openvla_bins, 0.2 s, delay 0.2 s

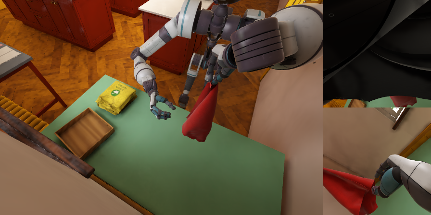R 47 19 864, 84 43 -33, -54 67 -51, 32, tips 21 32 153, 30 84 154, 6 85 154. L 194 -108 555, -4 50 86, 5 86 -50, 0, tips 19 -47 154, 31 -60 154, 6 -61 155. Base. Camera 974, 2 -58 -82

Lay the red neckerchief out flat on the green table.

139 130 123 123 135 124 69 128 128 128 128 128 128 128 128 128 128 128 128 128 128 128 1 128 128 128 128 128 128 128 128 128 128 128 128
